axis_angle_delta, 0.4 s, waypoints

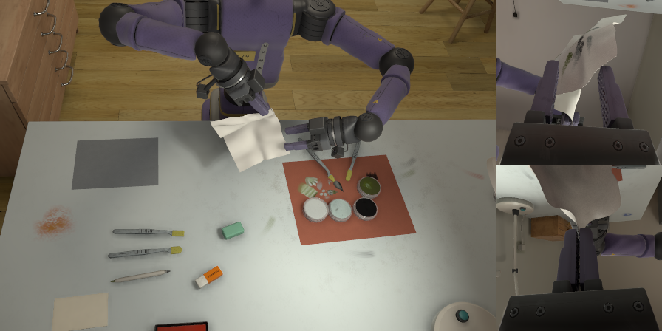R 374 -9 249, 18 63 -75, -98 20 -7, 1. L 385 67 154, -15 -89 -42, 99 -17 0, 36. Camera 983 -156 958, -54 12 -83, 8 99 9

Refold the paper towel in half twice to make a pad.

right position: 0.0 0.0 0.1; gripper: 0.0
left position: 0.0 0.8 5.2; rotation: 0.38 0.91 -0.15 0.2
